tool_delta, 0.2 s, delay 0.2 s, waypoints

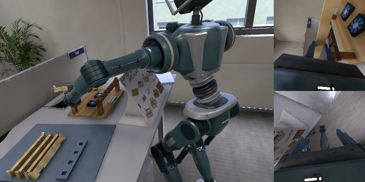R 207 396 1287, 0 100 0, 82 0 57, 110. L -393 438 1018, -23 15 96, -1 99 -16, 27. Base. Camera 605, -4 43 90, 100 9 0

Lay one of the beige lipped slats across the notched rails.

R500500499 L549519496497527506490 B501500500
